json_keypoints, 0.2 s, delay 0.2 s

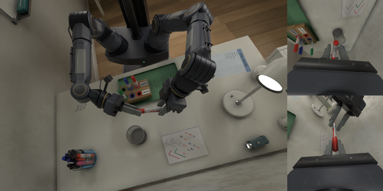R 634 122 222, 23 91 -34, 58 15 80, 16. L 620 209 219, 26 -48 -84, 96 14 22, 28. Base. Camera 776 246 774, -35 -18 -92, -6 98 -17
{"right": {"points": [606.3, 12.1, 262.0, 623.5, 119.0, 207.2, 644.2, 124.4, 235.9]}, "left": {"points": [588.6, 266.4, 319.8, 643.0, 212.1, 224.6, 597.0, 205.3, 214.1]}, "base": [0.0, 0.0, 0.000]}

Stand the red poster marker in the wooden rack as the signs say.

{"right": {"points": [606.8, 4.1, 262.2, 628.4, 112.3, 214.0, 640.0, 115.3, 230.1]}, "left": {"points": [587.7, 274.5, 319.4, 642.8, 220.1, 224.5, 595.1, 213.1, 213.6]}}
